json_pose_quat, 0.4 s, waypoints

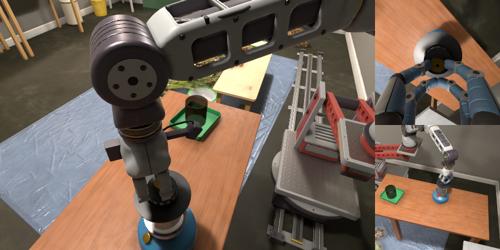R 780 -551 972, -1 -1 -100, 74 68 -1, 20, tips 19 -17 146, 18 19 147, -18 5 142, -18 -5 142. Camera 956 -406 1337, -67 -28 -69, -40 92 1
{"arm": {"position": [0.780, -0.551, 0.972], "rotation": [0.003, -0.402, -0.916, 0.006], "gripper": 0.020, "thumb": [0.019, -0.017, 0.146], "index": [0.018, 0.019, 0.147], "middle": [-0.018, 0.005, 0.142], "ring": [-0.018, -0.005, 0.142]}}

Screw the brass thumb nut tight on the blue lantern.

{"arm": {"position": [0.764, -0.556, 0.973], "rotation": [0.001, -0.774, -0.634, 0.006], "gripper": 0.005, "thumb": [0.018, 0.001, 0.138], "index": [0.018, -0.009, 0.133], "middle": [-0.018, -0.008, 0.134], "ring": [-0.018, 0.008, 0.135]}}
